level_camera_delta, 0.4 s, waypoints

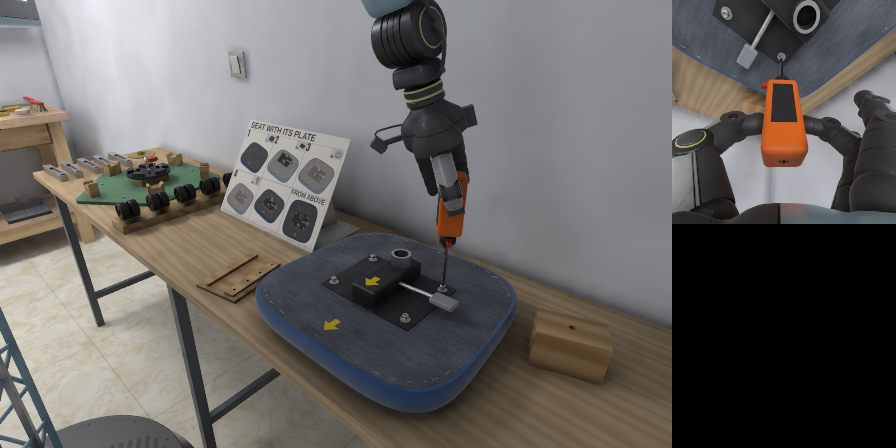R 196 267 648, 33 94 -1, 14 -4 99, 35, tips 0 -32 157, 30 95 176, 0 26 160, -30 100 175. Base. Camera 1288, -1 43 91, 100 2 0

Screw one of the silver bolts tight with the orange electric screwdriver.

R499510500500500501485t500518491i500501500m500469483r500500500 B500500500
